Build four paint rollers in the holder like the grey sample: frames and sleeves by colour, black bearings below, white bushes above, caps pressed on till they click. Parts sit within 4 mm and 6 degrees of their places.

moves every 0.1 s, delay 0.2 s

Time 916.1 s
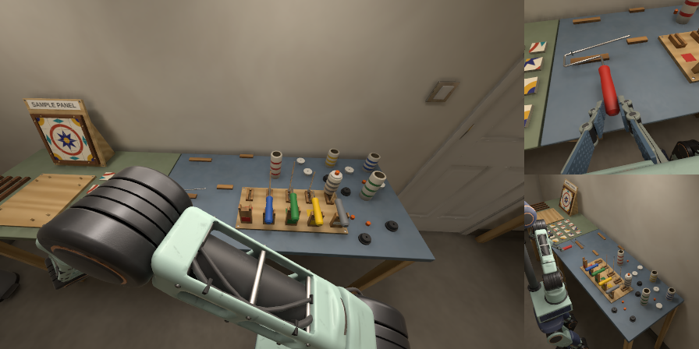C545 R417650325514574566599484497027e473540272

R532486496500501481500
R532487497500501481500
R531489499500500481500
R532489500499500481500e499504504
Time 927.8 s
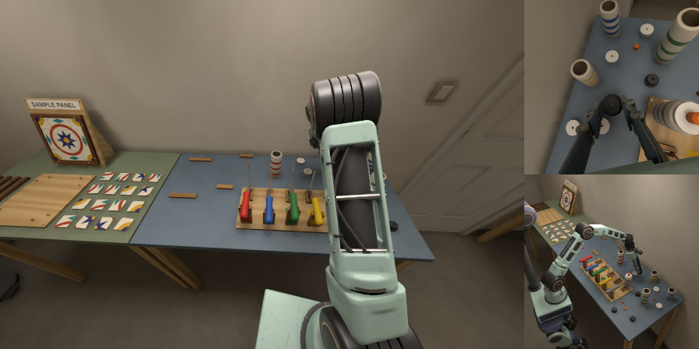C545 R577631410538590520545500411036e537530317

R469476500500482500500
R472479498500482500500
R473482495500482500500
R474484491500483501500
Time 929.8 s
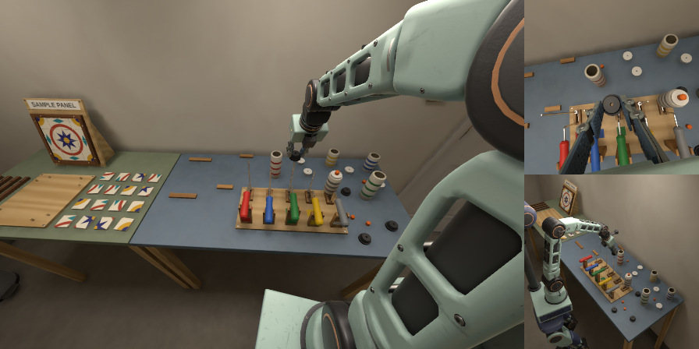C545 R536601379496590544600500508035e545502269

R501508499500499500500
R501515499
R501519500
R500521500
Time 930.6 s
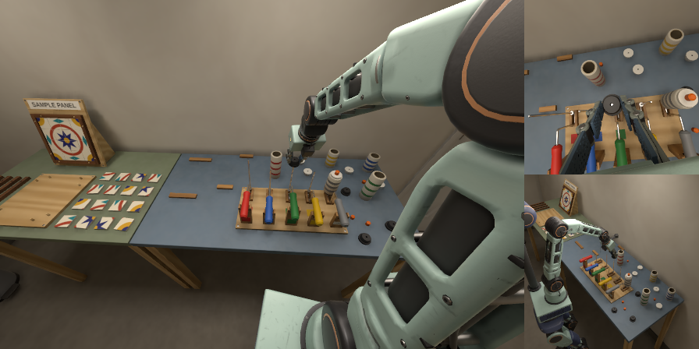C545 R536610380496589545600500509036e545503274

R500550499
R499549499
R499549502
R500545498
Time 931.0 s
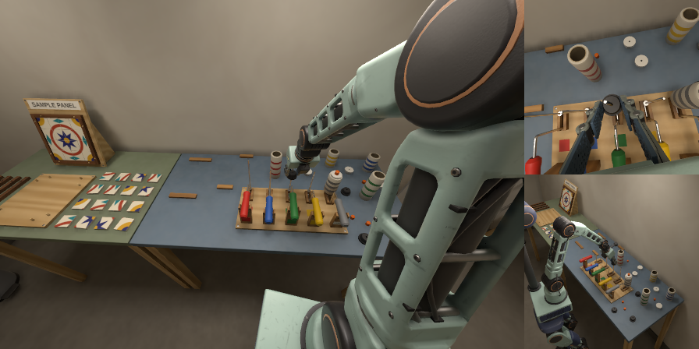C545 R536631379496590544600500508035e545507285

R500537498498500500500
R500527498497500500500
R500523497496500500500
R500521497
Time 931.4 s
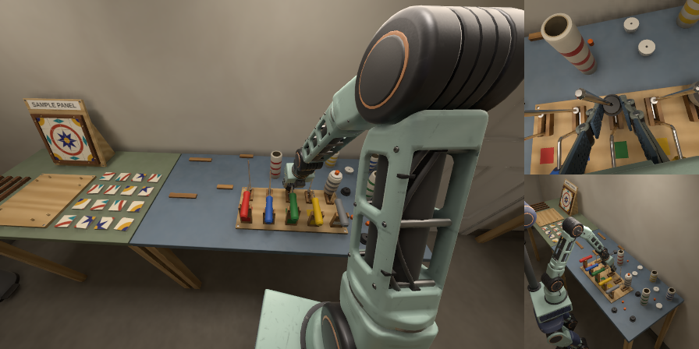C545 R536646380496589544600500508035e544513298

R500517497
hold
R500513497496500500500
hold
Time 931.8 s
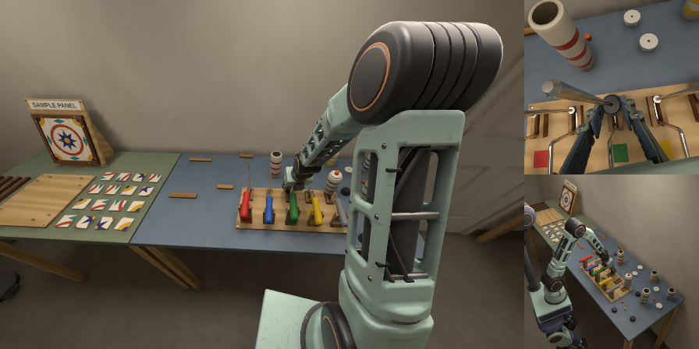C545 R536651380496590544600501508035e543515301

hold
R500507499498500500500
R500501500500500500500
R500500500
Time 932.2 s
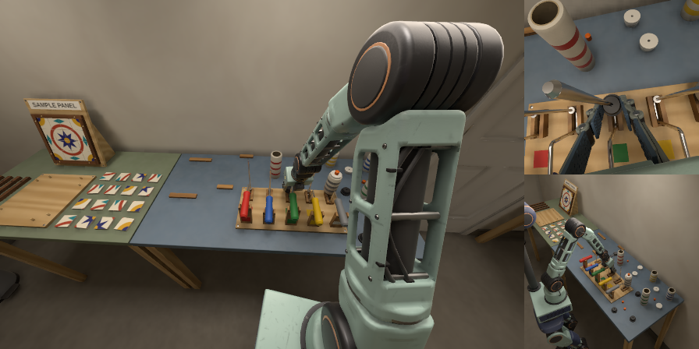C545 R536651380496590543600501508035e544515301

R500500500500500500522
hold
hold
hold
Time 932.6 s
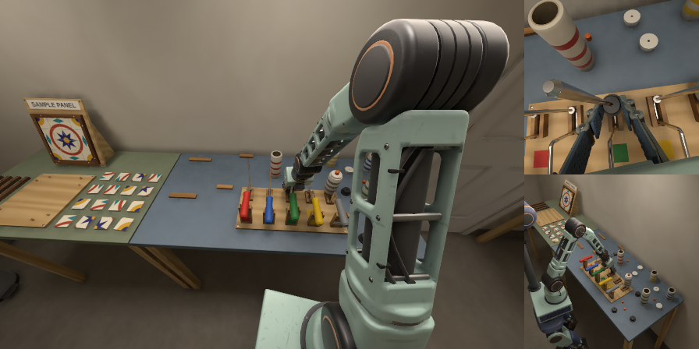C545 R536651379496590544600501508036e544515300

hold
hold
R500498501
R500487501
R500474500
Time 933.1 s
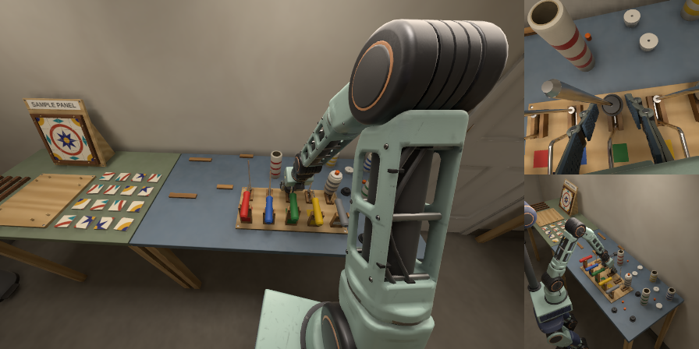C545 R536651379496590543600501508057e544515300

R500461499
R500453500
R500448501
R501447500
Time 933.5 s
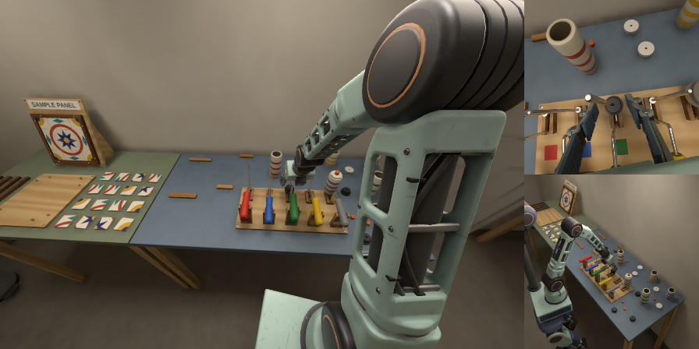C545 R536643379496590544600501508057e545510292

R503450501500501500500
R506451502500502500500
R510457503500504500500
R514462504500506500500
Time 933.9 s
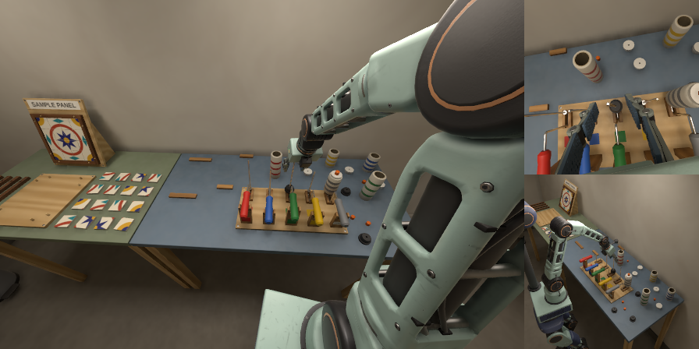C545 R537618379496590544600501508057e545504277

R519468505500508500500
R523473504500510500500
R527480504500511500500
R530485504500513500500
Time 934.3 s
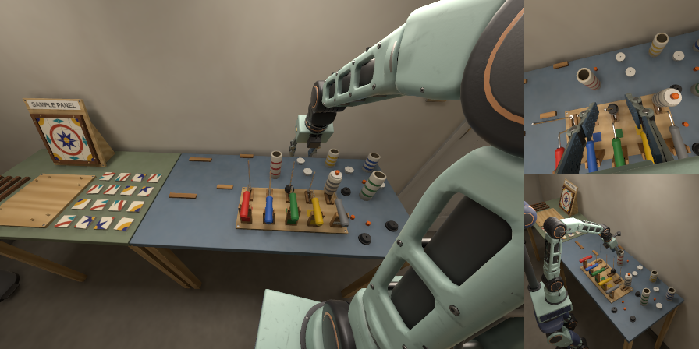C545 R542600381499590544600501500057e546502270

R532492504500515500500
R534498503500516500500
R534504500500517500500
R536507498500518499503
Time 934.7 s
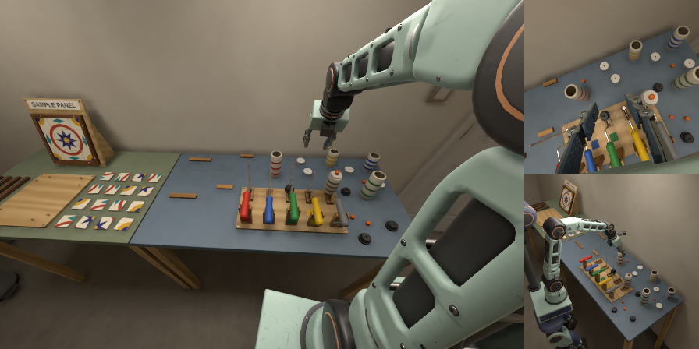C545 R555593383508590543598501480057e546502269

R533511496500518499500
R531515494500518500500
R530518492500518500500
R529520489500518499503
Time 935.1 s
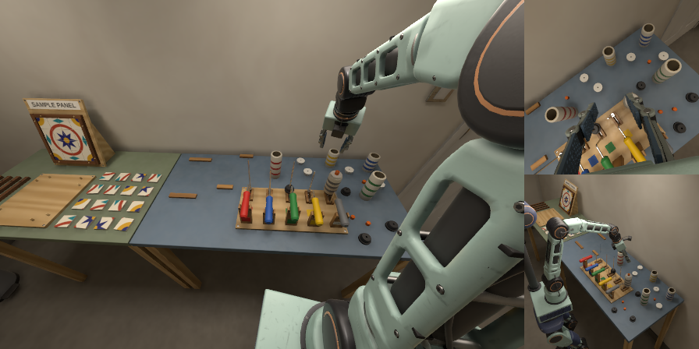C545 R570596382519590539589501455060e547503273

R526521487500518499500
R525523485500519500500
R524523483500518500500
R522523480500518499504
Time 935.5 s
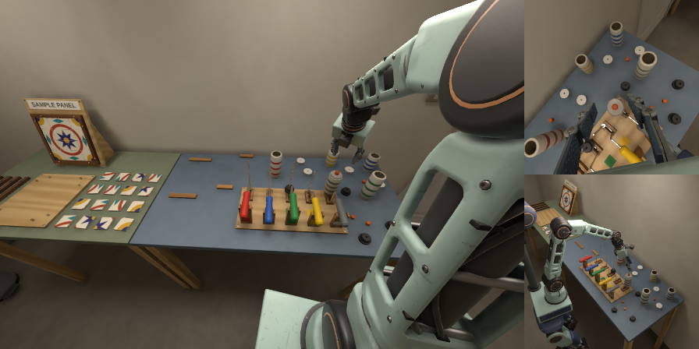C545 R583605378529590532574501432063e548504277

R519522479500518499500
R517523477500518500500
R516524474500518500500
R515524471500518500500
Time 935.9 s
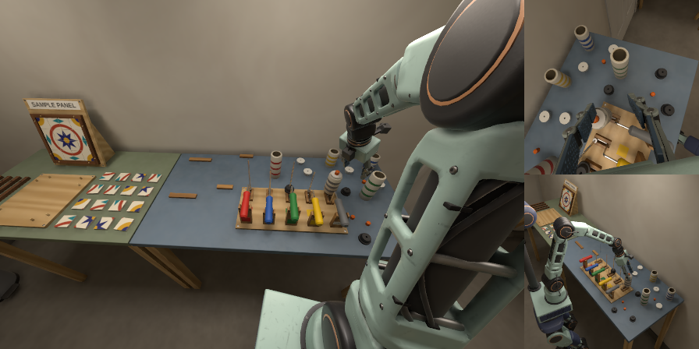C545 R592614371536590525555501417067e547506281

R513524469499518500500
R511524468500518500500
R510525466500518500500
R508526464499518500500
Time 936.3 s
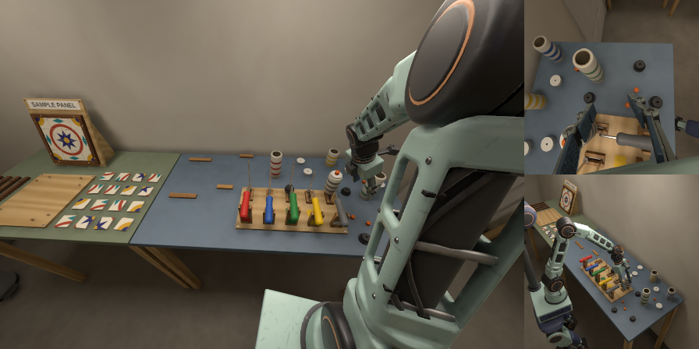C545 R599626358542590512527501404067e547507285

R506527462499519500500
R504528460500518500500
R502527463500515500500
R501526467500513500500
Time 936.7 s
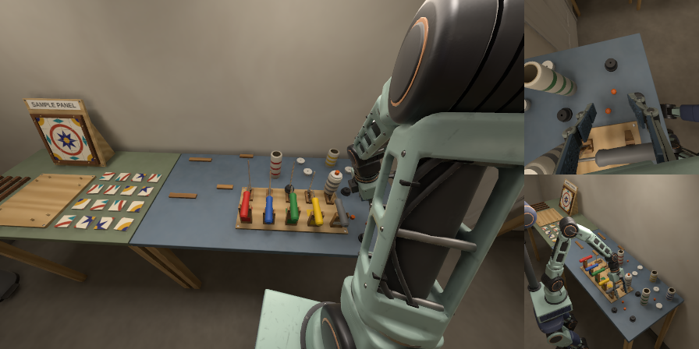C545 R603637342543590500499500400067e545509289

R501520478500509500500
R500514489499505500500
R500507496
R500502500
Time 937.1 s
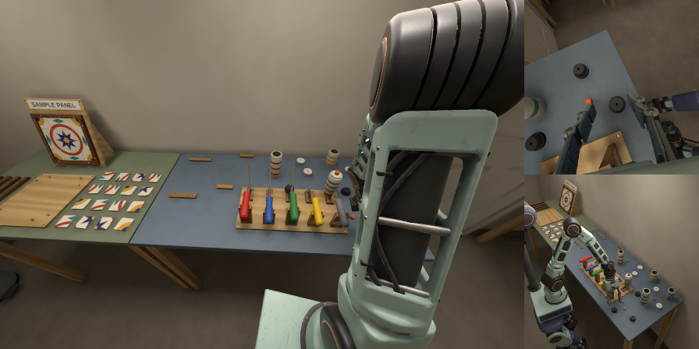C545 R605648328543590492480501402067e544512295

hold
hold
R499511500500500500493
R499522500501500500489
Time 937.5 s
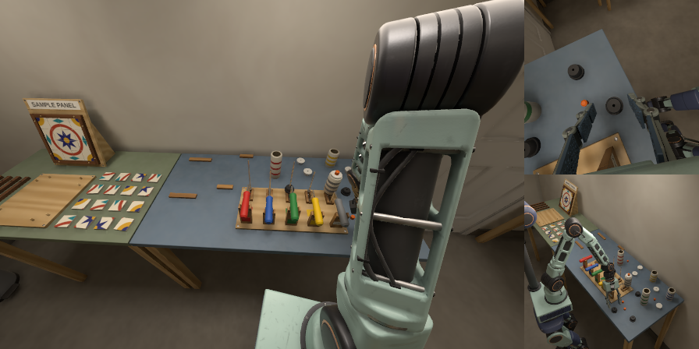C545 R605650327543590491479500402067e544513297

R499525500
R500521500
R500512500
hold
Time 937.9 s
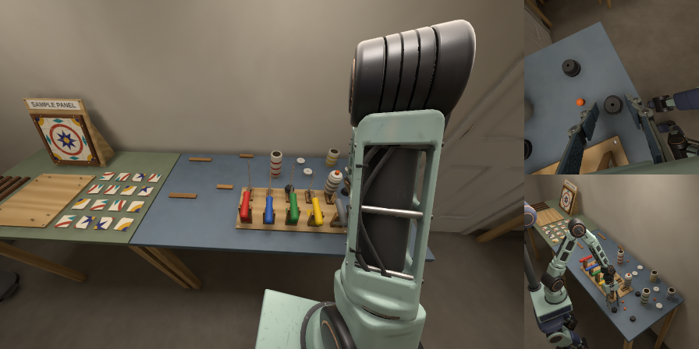C545 R604656327543590491478500402056e542518304

hold
R500500500500500500493
hold
R500500500
